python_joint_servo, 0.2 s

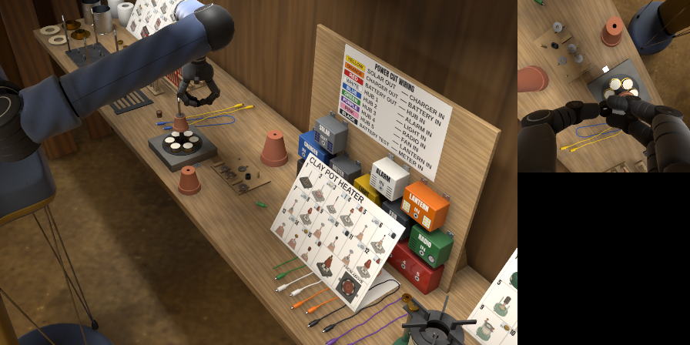R joints 107 11 -114 92 -68 17 28, 773 74 245, -3 2 -100, -80 59 3, 8, tips 0 -17 158, 15 13 160, -15 14 160. Torso joints 875. Base. Camera -129 -1568 1439, 45 63 -63, 82 -57 1
arm.servo_j([1.871, 0.186, -1.987, 1.612, -1.188, 0.302, 0.484])
arm.gripper.move(0.008)
arm.move_thumb(0.000, -0.017, 0.158)
arm.move_index(0.015, 0.013, 0.160)
arm.move_middle(-0.015, 0.014, 0.160)
torso.move(0.875)
base.move(0.000, 0.000, 0.000)

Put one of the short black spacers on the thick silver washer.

arm.servo_j([1.895, 0.165, -1.986, 1.614, -1.183, 0.338, 0.343])
arm.gripper.move(0.000)
arm.move_thumb(0.000, -0.013, 0.156)
arm.move_index(0.015, 0.011, 0.158)
arm.move_middle(-0.015, 0.009, 0.158)
